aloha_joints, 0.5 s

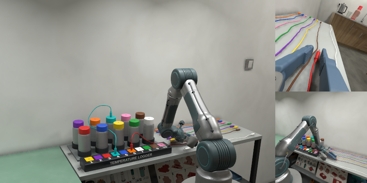R joints 22 43 115 -88 67 -27, 421 -406 25, -25 -89 -38, -97 24 6, 25. Torso joints 18. Base. Camera -544 979 691, 72 -66 -22, -67 -74 3
[0.387, 0.755, 2.000, -1.527, 1.169, -0.476, 0.27, 0.018, 0.000, 0.000, 0.000]

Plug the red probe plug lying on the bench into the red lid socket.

[0.398, 0.792, 1.951, -1.535, 1.164, -0.487, 0.27, 0.018, 0.000, 0.000, 0.000]
